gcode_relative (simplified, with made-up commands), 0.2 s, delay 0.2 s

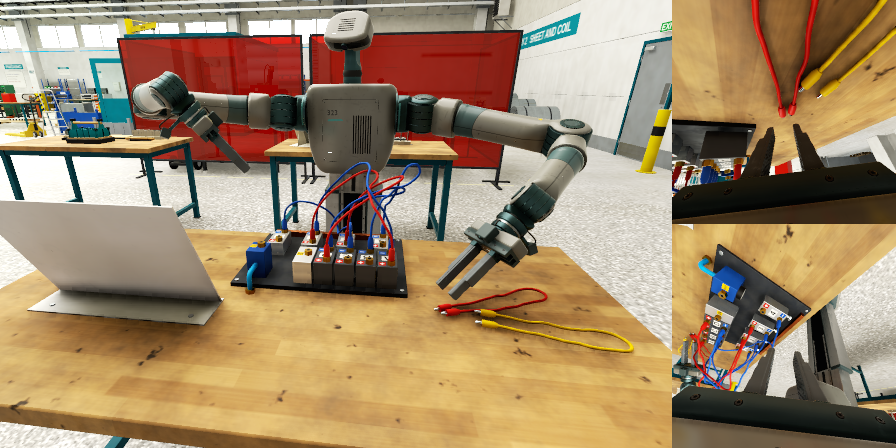R 392 -276 1121, -29 56 -78, -88 -47 0, 34. L 643 272 917, 34 -66 -67, 89 45 0, 34. Base. Camera 1347 117 1327, -93 -12 -36, -13 99 0

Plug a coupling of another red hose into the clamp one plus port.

T2 G91 G1 X-3.7 Y6.6 Z-6.0 A0.0 B0.0 C0.0 S23.4
